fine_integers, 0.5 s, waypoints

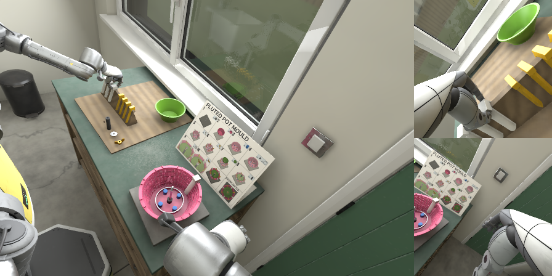R 449 -461 333, 0 0 -100, 100 0 0, 104, tips 9 -10 133, 25 112 135, 6 113 135, -11 113 131. L 601 531 114, -1 26 -97, -100 -5 0, 9, tips 16 -34 134, 17 -70 135, 7 -47 76, -11 -44 68. Base. Camera 237 -513 867, 55 46 -70, 77 -60 22
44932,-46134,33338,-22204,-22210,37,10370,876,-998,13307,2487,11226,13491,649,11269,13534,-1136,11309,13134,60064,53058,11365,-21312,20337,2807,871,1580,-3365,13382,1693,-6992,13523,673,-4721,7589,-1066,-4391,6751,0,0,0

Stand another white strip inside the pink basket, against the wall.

44962,-46226,33294,-22209,-22215,24,10370,877,-993,13308,2491,11221,13493,655,11266,13535,-1140,11305,13136,60064,53058,12365,-21312,20337,2808,0,1949,-6898,11729,2263,-3507,11929,683,-4730,7013,-1066,-4519,6154,28,-10,3
